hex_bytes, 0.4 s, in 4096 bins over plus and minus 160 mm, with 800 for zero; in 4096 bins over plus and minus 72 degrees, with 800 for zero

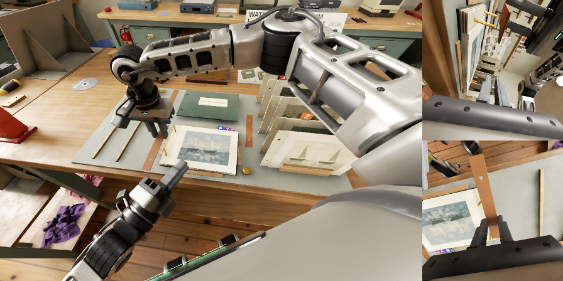R -157 352 301, 0 100 1, -99 -1 14, 23. L -73 346 185, 55 -4 83, -7 -100 0, 10. Base. Head -20 52. Camera 433, 0 79 62, 100 0 0

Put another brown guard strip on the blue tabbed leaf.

78F7CD806800800800FF0800800800800800800E89800800800800800
